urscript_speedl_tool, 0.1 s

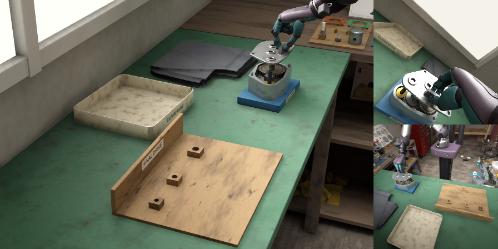R 285 606 1612, -19 98 9, -89 -21 40, 5, tips 15 38 125, 21 58 125, 4 57 126, -10 40 66, -22 39 59. Camera 770, 1 47 88, 100 -1 0

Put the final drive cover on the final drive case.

speedl(in_tool([0.003, -0.002, 0.009, 0.03, 0.03, -0.08]), a=5)
rq_move(255)
set_thumb([0.000, 0.000, 0.000])
set_index([0.000, 0.000, 0.000])
set_middle([0.000, 0.000, 0.000])
set_ring([0.000, 0.000, 0.000])
set_little([0.000, 0.000, 0.000])
